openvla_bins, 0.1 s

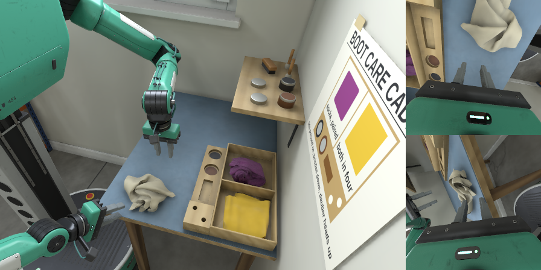R -267 241 752, 51 -3 86, -38 89 26, 28. L -133 62 830, -1 75 66, -97 -15 17, 34. Base. Camera 731, 7 -74 -66

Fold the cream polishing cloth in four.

128 127 128 125 127 128 66 128 128 128 128 128 128 79 128 128 128
